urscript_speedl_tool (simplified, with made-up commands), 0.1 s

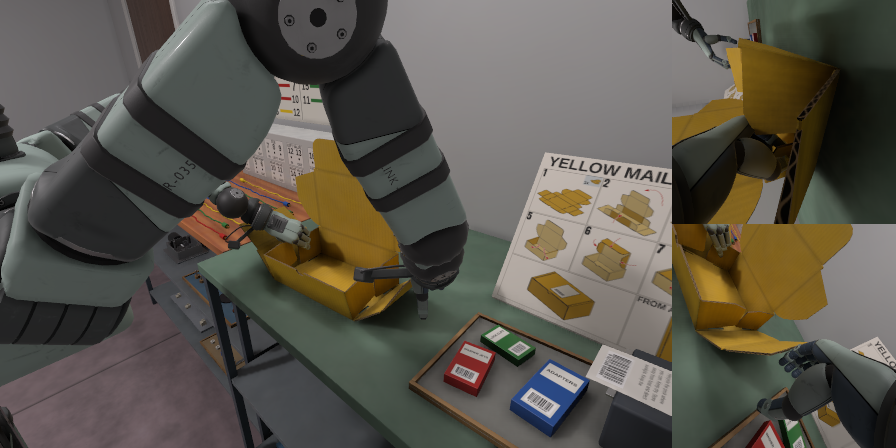R 120 365 498, 5 98 17, 30 -17 94, 51, tips 12 7 104, 18 71 105, 4 71 105, -10 71 102. L -101 424 811, 48 72 50, -77 6 64, 0, tips 5 -36 103, 14 -43 104, 5 -38 52, -8 -36 47. Base. Camera 1317, -3 41 91, 100 6 0

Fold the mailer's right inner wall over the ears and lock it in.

right: speedl(in_tool([-0.001, -0.005, 0.003, 0.00, 0.00, 0.00]), a=5)
right: rq_move(94)
right: set_thumb([0.000, 0.000, 0.000])
right: set_index([0.000, 0.000, 0.000])
right: set_middle([0.000, 0.000, 0.000])
right: set_ring([0.000, 0.000, 0.000])
left: speedl(in_tool([0.000, 0.000, 0.000, 0.00, 0.00, 0.00]), a=5)
left: rq_move(253)
left: set_thumb([0.000, 0.000, 0.000])
left: set_index([0.000, 0.000, 0.000])
left: set_middle([0.000, 0.000, 0.000])
left: set_ring([0.000, 0.000, 0.000])
set_base([0.000, 0.000, 0.00])
